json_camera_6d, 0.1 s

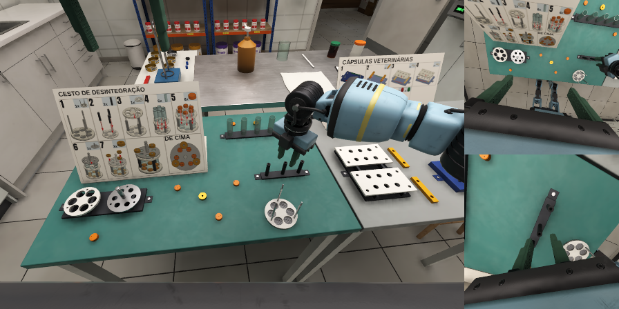R 170 13 626, 0 68 73, 67 54 -51, 34. L -172 -184 328, 0 68 73, 100 0 0, 110. Base. Head 0 47. Camera 560, 0 -68 -73
{"right": {"position": [0.170, 0.013, 0.626], "rotation": [0.743, -0.492, 0.454, 0.670, 0.543, -0.506], "gripper": 0.034}, "left": {"position": [-0.172, -0.184, 0.328], "rotation": [0.001, -0.733, 0.680, 1.000, -0.001, -0.003], "gripper": 0.110}, "base": [0.000, 0.000, 0.000], "head": [0.001, 0.821]}

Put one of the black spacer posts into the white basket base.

{"right": {"position": [0.173, 0.018, 0.638], "rotation": [0.742, -0.493, 0.455, 0.670, 0.543, -0.506], "gripper": 0.034}, "left": {"position": [-0.172, -0.184, 0.328], "rotation": [0.001, -0.733, 0.680, 1.000, -0.001, -0.003], "gripper": 0.110}, "base": [0.000, 0.000, 0.000], "head": [0.001, 0.821]}
